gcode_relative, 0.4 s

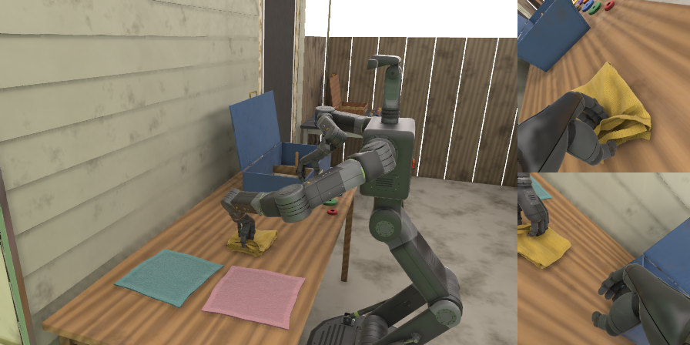R 310 -67 998, 0 -1 -100, 100 2 0, 29, tips 15 25 124, 21 69 125, 4 69 125, -13 70 122, -28 72 109. L 474 230 814, 1 10 -99, 4 99 10, 36, tips 15 -21 124, 21 -73 125, 4 -73 125, -13 -73 122, -28 -75 109. Base. Camera -62 1545 1572, 33 -89 -31, -94 -35 1

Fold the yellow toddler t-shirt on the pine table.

T1 G91 G1 X0.0 Y0.0 Z0.0 A0.0 B0.0 C0.0 S29.4
T2 G91 G1 X0.0 Y4.2 Z-3.2 A-4.8 B0.0 C0.3 S46.2
T2 M100 (thumb) -0.1 3.8 0.0
T2 M100 (index) 0.0 -3.4 0.0
T2 M100 (middle) 0.0 -3.8 0.0
T2 M100 (ring) 0.0 -3.3 0.0
T2 M100 (little) -0.1 -2.6 0.0
